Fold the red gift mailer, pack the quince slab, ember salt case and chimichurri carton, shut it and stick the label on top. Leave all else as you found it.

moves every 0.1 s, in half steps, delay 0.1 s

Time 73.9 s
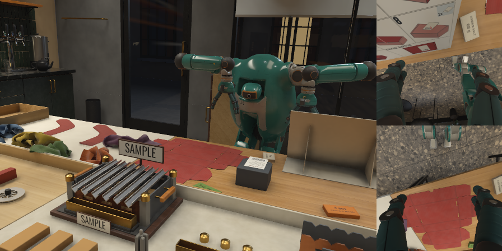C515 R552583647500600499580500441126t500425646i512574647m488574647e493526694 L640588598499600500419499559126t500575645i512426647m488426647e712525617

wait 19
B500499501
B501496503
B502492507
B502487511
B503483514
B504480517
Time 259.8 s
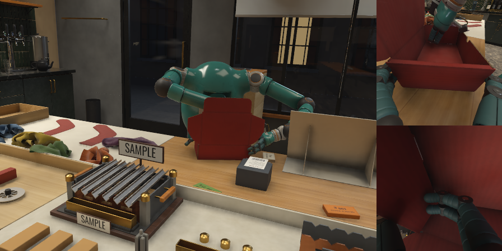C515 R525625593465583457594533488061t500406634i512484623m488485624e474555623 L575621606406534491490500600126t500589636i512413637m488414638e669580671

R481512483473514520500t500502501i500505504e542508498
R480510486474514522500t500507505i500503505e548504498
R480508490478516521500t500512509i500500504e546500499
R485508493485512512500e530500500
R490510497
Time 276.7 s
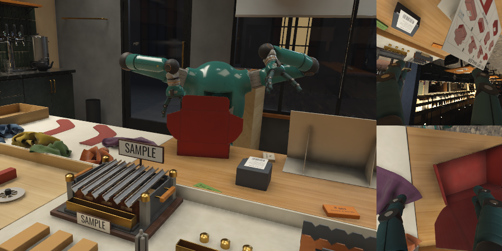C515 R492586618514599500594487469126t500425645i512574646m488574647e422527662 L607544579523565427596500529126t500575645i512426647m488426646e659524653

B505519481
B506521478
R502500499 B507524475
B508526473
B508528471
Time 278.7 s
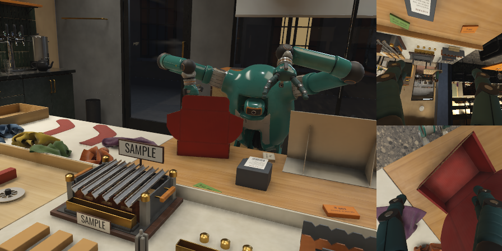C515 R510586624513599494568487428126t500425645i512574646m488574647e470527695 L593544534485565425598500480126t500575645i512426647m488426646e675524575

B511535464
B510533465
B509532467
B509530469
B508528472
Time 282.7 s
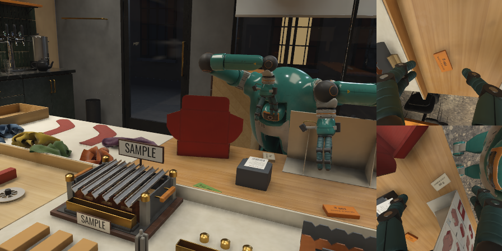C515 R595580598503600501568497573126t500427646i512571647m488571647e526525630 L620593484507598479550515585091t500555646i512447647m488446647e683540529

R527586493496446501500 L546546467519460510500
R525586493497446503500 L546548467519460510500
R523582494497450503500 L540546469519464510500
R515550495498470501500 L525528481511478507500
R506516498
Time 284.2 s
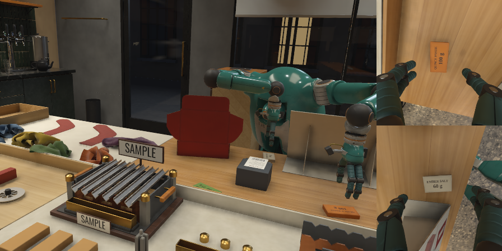C515 R603605596500600500520500598126t500427646i512571647m488571647e532540621 L633606475500600500511500599091t500555646i512447647m488446647e683539530

Le490478501
Le488476502
Le484472502
Re498500501 L500502500e480462505
Le474452505
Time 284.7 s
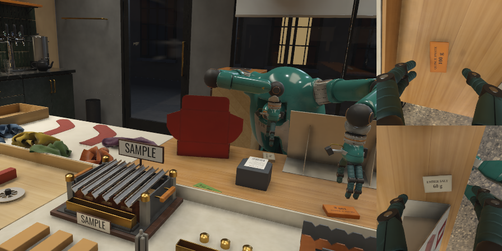C515 R603605596500600500520500598126t500427646i512571647m488571647e532540621 L633607475500600500512500599091t500555646i512447647m488446647e682535530

L502496499500498500500e477456506
Le482472504
Le482476504
Le480476505
L500500500e480476505
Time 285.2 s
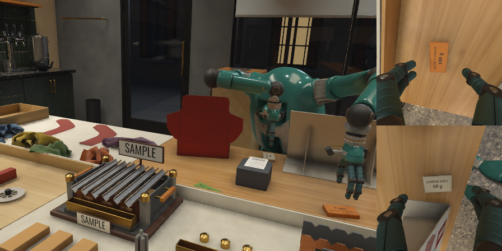C515 R603605596500600500520500598126t500427646i512571647m488571647e532541621 L633607475500600500511500599091t500555646i512447647m488446647e676525531

Le479478505
Le480482505
hold
L500498500
hold
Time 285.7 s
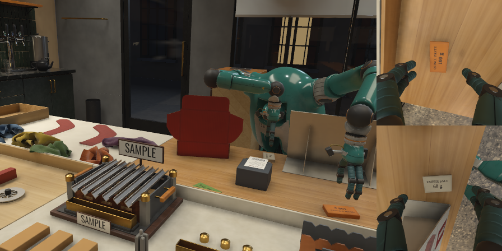C515 R603605596500600500520500598126t500427646i512571647m488571647e532541621 L633606475500600499511501599091t500555646i512447647m488446647e672520532

hold
R502540495501496502500t500504500i500496500m500497500 L502538499502500499500t500496500i500503500m500504500e500528489
R507574489t500505500i500495500m500496500 L502570499t500495500i500504500m500505500e503548484
R506556492500496500500i500495500m500496500 L503556497m500505500e504540488
R501518497t500503500i500497500m500496500 L499518498i500504500m500504500e503514497
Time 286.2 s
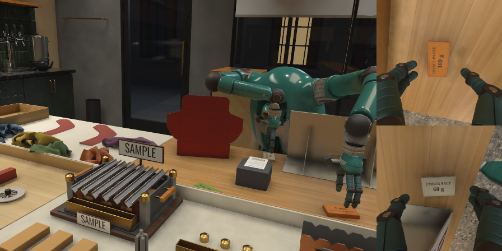C515 R604615594499600501518500598118t500432646i512567647m488568647e534545620 L633616475501600501511499599085t500551646i512449647m488449647e672525531

Ri500501500m500499500 Lm500503500e503500501
Rt500503501i500497501m500498501 Lt500498500
Rt500501500i500499500m500499500 Lt500499500m500502500
Rt500503501i500497501m500497501 Lt500494500i500505500m500506500
Rt500509501i500493501m500493501 L499500498t500499500i500501500m500502500
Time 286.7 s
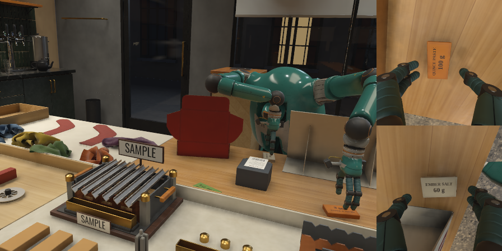C515 R604616594500600500518500598112t500435646i512564647m488564648e534546619 L633617475500600500511500599079t500549646i512452647m488453647e672527530

R502500499t500501500i500499500m500501500 L499500498t500493500i500505500m500505500
Rt500505500i500496500m500497500 Lt500502500i500499500m500497500
Rt500495498i500504498m500503498
Ri500504499
Rt500495499i500504499m500503499
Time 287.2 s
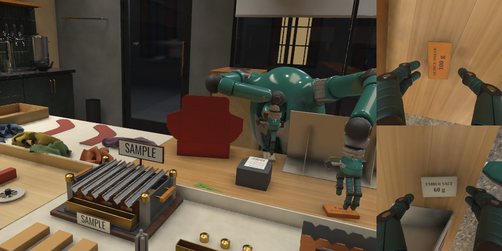C515 R604616594500600500518500598106t500438646i512561647m488562647e534547619 L633617474500600500511500599076t500547646i512454647m488454647e672527530

R500518500 L500518500
R499550498 L502550499e501534491
R499562498 L502564499e504546488
R502550499e502522499 L501550497e504538492
R503530501e504514499 L499528498e503524497
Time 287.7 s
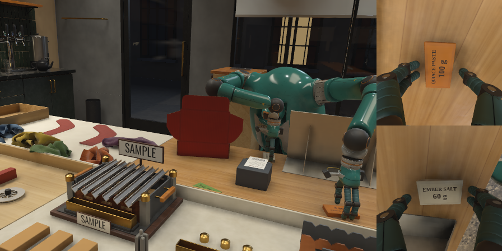C515 R604625594500600500518500598112t500435646i512564647m488564647e534552619 L633627474501600501511499599077t500548646i512454647m488453647e672533529

Li500499500
Li500498500
hold
Rt500501500
Rt500507500i500494500m500495500 L501510502t500495500i500505501m500505501
R499502498 L501504502
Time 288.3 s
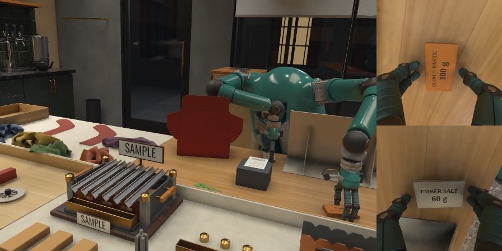C515 R604627594500600500518500598113t500434645i512564646m488564646e535553619 L633627474500600499511501599077t500548646i512454646m488453646e673536528

R499500498m500494500 L501500502i500505500
Ri500494501m500494501 Lt500496500i500505500m500505500
Ri500493501m500494501 L501502504t500496500i500505500m500505500
Rt500500501m500494500 Lt500496500i500505500
Rt500497500 Lt500495500i500505500m500505500
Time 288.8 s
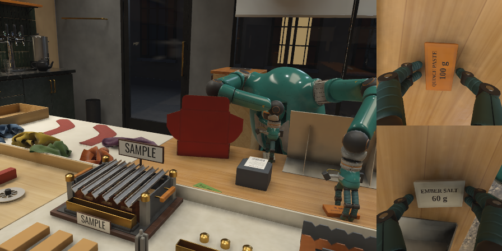C515 R604627594500600500518500598101t500440645i512557646m488558647e535553619 L633627474500600500511500599065t500541646i512460647m488457647e673536528

Ri500495500m500495500 Lt500495500i500505500m500505500
Ri500495500m500494500 Lt500495500i500505500m500505500
Rm500494500 Lt500495500i500505500m500505500
Ri500494500m500494500 Lt500500499i500505500m500505500
Ri500494500m500494500 Lt500501500i500501500m500505500
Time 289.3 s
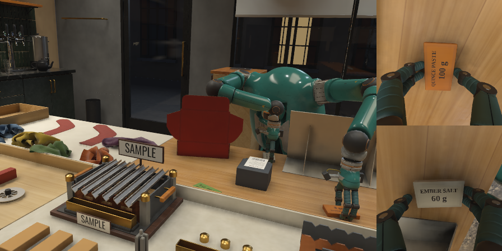C515 R604627594500600500518500598099t500437645i512554646m488552646e535553619 L633627474500600500511500599055t500535646i512465647m488462647e673536528

Ri500494500m500494500 Lm500505500
Ri500494501m500494501 Lm500505500
R497492499i500494501m500494501 L501492502m500505500
R497474499i500494501m500494501 L501476502t500499500m500501500
R500452500i500495500m500495500 L499452498t500493499i500504499m500503499
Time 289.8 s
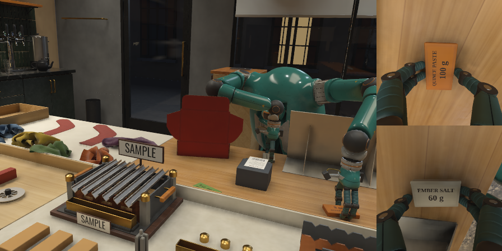C515 R604626594500600500518500598092t500437645i512547647m488545647e535553619 L633626474501600500511499599054t500537646i512465647m488467647e673535528

R500434500i500496500m500495500 L500432500t500488498i500509499m500507499
R500422500i500495500m500495500 L500422500t500485497i500511498m500510498
R500416500i500495500m500495500 L500418500t500498501i500502501m500502501e513464512
R500436500i500495500m500495500 L500436500t500498501i500503501m500503501e503468509
R500470500i500495500m500495500 L500470500t500498502i500503501m500503501e501488504
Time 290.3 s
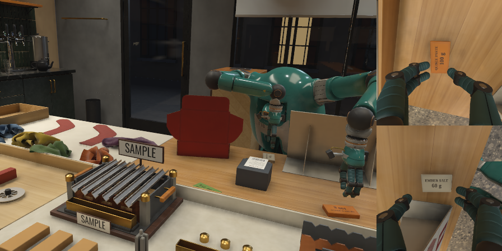C515 R604606594500600499517501598086t500436645i512540647m488538647e534542620 L633607474500600500511500599036t500526645i512473646m488473646e677528531

Ri500495500m500495500 Lm500505500e503502501
Ri500495500m500495500 Lt500495500i500505500m500505500
Ri500495500m500495500 L500500500t500495500i500505500m500505500
Ri500495500m500495500 Lt500495500i500505500m500505500
Ri500495500m500495500 Lt500495500i500505500m500505500
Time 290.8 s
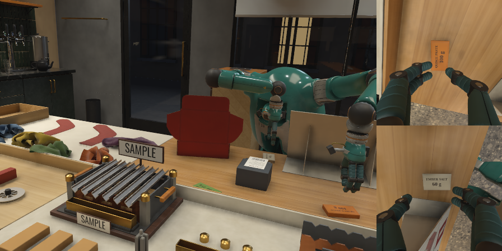C515 R604604594500600500518500598079t500436645i512533647m488531647e534540620 L633605474500600501511499599023t500520646i512479647m488479647e677526531

Rt500514501i500517500m500518500 Lt500509500i500493500m500493500
Rt500505501i500527500m500528500 Lt500518500i500484500m500483500
Rt500494500i500533499m500534499 Lt500526500i500476500m500475500
Rt500485500i500522500m500523500 Lt500527500i500473500m500473500
Ri500516499m500517499 Lt500521500i500478500m500478500
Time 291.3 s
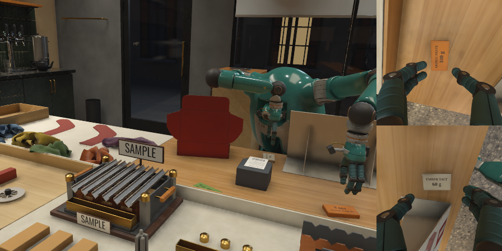C515 R604605594500600500518500598104t500438646i512559647m488558647e534540620 L633605474500600501511499599057t500538646i512464647m488463647e677526531

Rt500494500
Rt500496499
Rt500498500
hold
hold
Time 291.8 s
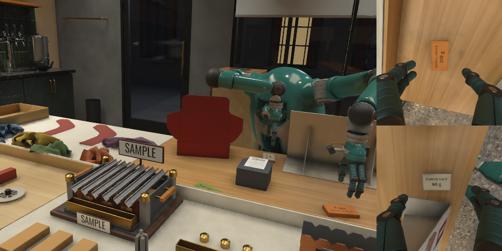C515 R604605594500600500518500598126t500427646i512570647m488570647e534540620 L633605474500600501511499599091t500555646i512446647m488446647e677526531

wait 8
R500498500 L500498500
R500494500 L500494500
R500492500 L500492500
R500494500
hold
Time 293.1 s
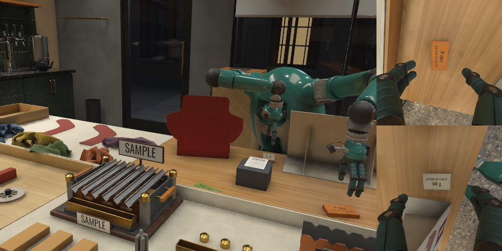C515 R604603594500600500518500598126t500427646i512570647m488570647e534540620 L633604474500600501511499599091t500555646i512446647m488446647e678526531

hold
R497544492500506500500t500502500i500498500m500498500 L499544504500498500500t500497500i500502500m500501500
R495588487500512500500t500504500i500496500m500495500 L498586507498496501500t500494500i500504500m500504500
R497600491t500504500i500496500 L498600505
R499584496t500504500i500496500m500496500 L499584503t500497500i500504500m500504500
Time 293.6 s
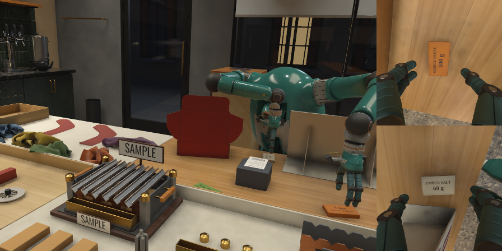C515 R604615592500600500523500597120t500430646i512567647m488567647e534545619 L633616475500600500509500600086t500551646i512448647m488448647e677529530

R500564500 L501562502i500504500m500504500e484522491
R501542502i500501500m500501500 L500540500
R500520500t500502501i500498501m500497501 L500520500t500501500i500499500m500499500
R500508500500502500500t500501500i500499500m500499500 Lt500498500i500503500m500503500
Rt500503500i500497500m500497500 Lt500492500i500507500m500507500
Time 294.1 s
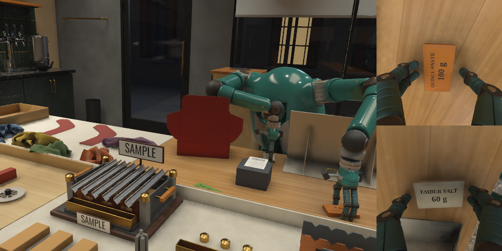C515 R604627592500600500523500597115t500433646i512565647m488565647e535554619 L633627475500600499509501600080t500549646i512452647m488451647e674535528

Rt500509501i500493501m500493501 Lt500487499i500512500m500511500
Rt500516502i500488502m500488502 L500506500t500486499i500512500m500512500
R497502499m500487502 L500502500t500488498i500511499m500511499
R497500499t500514502i500488502 L503500501t500488499i500513499m500513499
R498502501t500511501i500491501m500491501 L503498501t500489498i500513498m500514498
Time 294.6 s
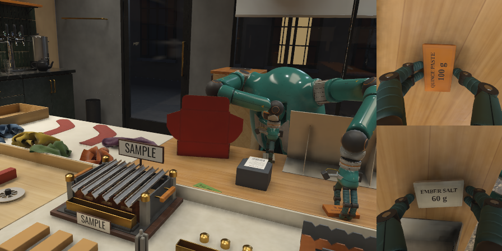C515 R604626592500600500523500597098t500442647i512558648m488557648e535554619 L633627475500600499509501600055t500535644i512463646m488463646e674535528

Rt500509500i500493500m500493500 Lt500489498i500513498m500512499
Rt500508500i500493500m500494500 Lt500487498
Rt500508499i500492499m500493499 Li500511499
Rt500509499i500491499m500491499
Rt500511499i500490499m500490499
Rt500513499i500489500m500488500
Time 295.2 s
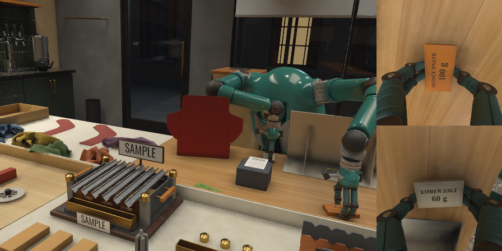C515 R604627592500600500523500597086t500449646i512551647m488551647e535554619 L633627475500600500509500600051t500534645i512466647m488466646e674535529

Ri500489500m500488500
Rt500514499
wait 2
R500498500 L500496500
R500482500 L500482500
R499462498 L500464500
R499440498e494458502 L500442500
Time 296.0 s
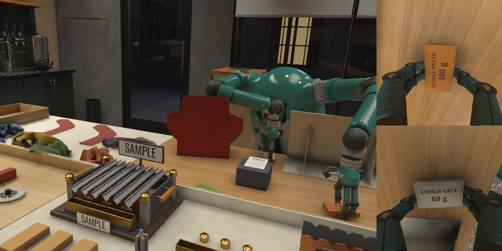C515 R603624592500600500524500597085t500449646i512551647m488551647e535554619 L633625475500600500509500600051t500534645i512466647m488466646e675534529

R500426500e493450505 L500426500
R500418500e499448503 L500418500
R500422500e498452505 L500422500
R501452502 L501452502
hold
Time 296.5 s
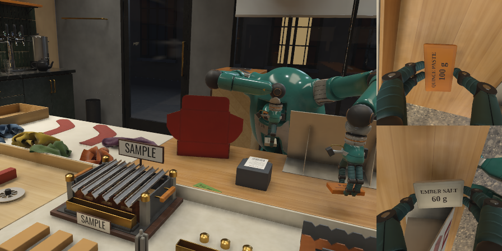C515 R603605592500600500523500597085t500449646i512551647m488551647e534542620 L633605475500600499509501600051t500534645i512466647m488466646e679527531

R500500500 L500502500
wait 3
L500498500
hold
hold
L477476519490520495500
